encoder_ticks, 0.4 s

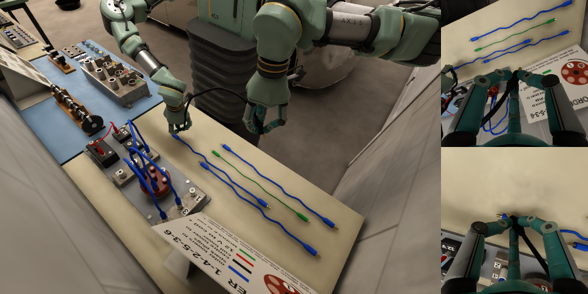R joints 85 -2 -118 88 116 -85 42, 405 30 887, -9 -17 -98, 28 94 -19, 11, tips 0 -12 145, 14 7 146, -11 5 145. L joints 116 70 -104 119 140 -119 10, 396 382 1152, 3 6 -100, -20 98 5, 11, tips 0 14 146, 11 -6 146, -12 -8 147. Torso joints 471. Base. Camera 733 536 1535, -46 -39 -80, -66 75 2
3020,2027,702,3053,3368,1082,2523,11,0,-12,145,14,7,146,-11,5,145,3373,2848,867,3405,3637,689,2162,11,0,14,146,11,-6,146,-12,-8,147,471,0,0,2048

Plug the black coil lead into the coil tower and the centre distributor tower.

3092,2249,734,3297,3168,1202,2672,12,0,8,133,-16,-8,124,17,-6,125,3275,2791,888,3458,3463,909,2349,16,-2,-7,134,-17,5,126,22,12,118,471,0,0,2048
